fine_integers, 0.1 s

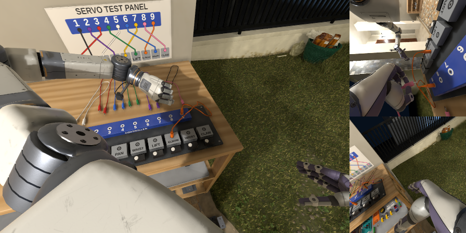R 425 -143 106, -21 82 -53, 98 15 -15, 96, tips 15 -12 123, 21 106 124, 4 106 125, -13 107 122, -28 104 102. L 430 328 128, 69 -45 -57, 41 89 -20, 1, tips 18 -35 106, 19 -57 108, 7 -45 63, -10 -43 56, -22 -42 51. Base. Head 40 50. Camera 108 49 526, 49 41 -77, 64 -77 0
42529,-14329,10637,-15033,-16139,-6631,9600,1498,-1206,12306,2108,10566,12423,397,10634,12532,-1252,10670,12162,-2812,10438,10222,42964,32837,12753,3643,21835,-4590,112,1811,-3479,10584,1883,-5696,10765,670,-4487,6252,-1010,-4259,5579,-2185,-4161,5105,0,0,0,6964,8742

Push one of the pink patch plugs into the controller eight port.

42568,-14295,10622,-15038,-16140,-6622,9600,1492,-1200,12307,2112,10562,12425,393,10631,12533,-1256,10666,12164,-2814,10434,10224,42626,32532,10383,5437,20138,-4430,0,1961,-4376,10083,2026,-4793,10214,671,-4462,6315,-1058,-4217,5611,-2147,-4159,5110,-4,-3,3,6938,8727
